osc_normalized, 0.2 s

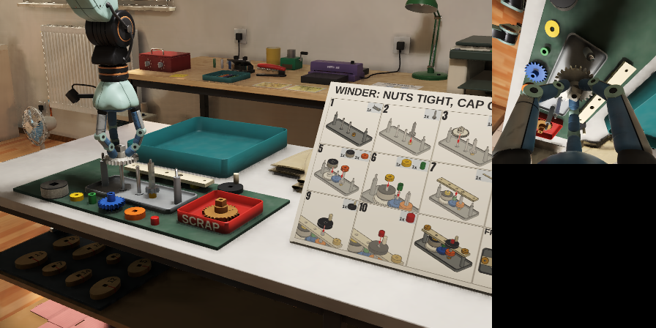R 488 48 104, -1 0 -100, 100 -2 -1, 19, tips 0 -16 146, 15 8 146, -17 10 146. Base. Camera -369 -826 460, 80 52 -31, 54 -84 -1

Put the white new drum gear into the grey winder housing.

[0.000, 0.003, -0.029, -0.007, 0.016, -0.017, 0.94, 0.000, 0.000, 0.000, 0.000, 0.000, 0.000, 0.000, 0.000, 0.000, 0.000, 0.000, 0.000]
